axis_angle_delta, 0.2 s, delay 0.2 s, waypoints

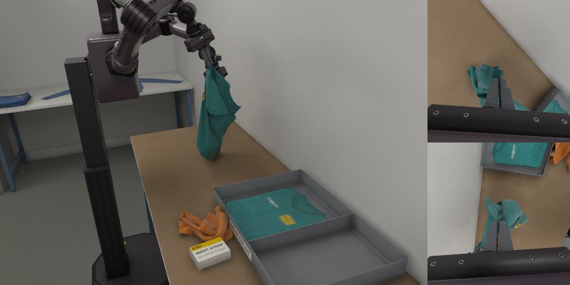R 415 -242 1380, 37 0 -93, -90 -27 -36, 2. L 562 46 1171, 34 0 -94, 61 -76 21, 2. Base. Camera 13 -1600 1645, 26 88 -40, 95 -30 -5

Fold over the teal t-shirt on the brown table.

right position: 0.3 -0.4 0.3; rotation: 0.43 -0.56 -0.71 1.7; gripper: 0.5
left position: -0.2 1.8 1.9; rotation: -0.54 -0.71 0.45 0.1; gripper: 0.2
base: 0.0 0.0 0.0
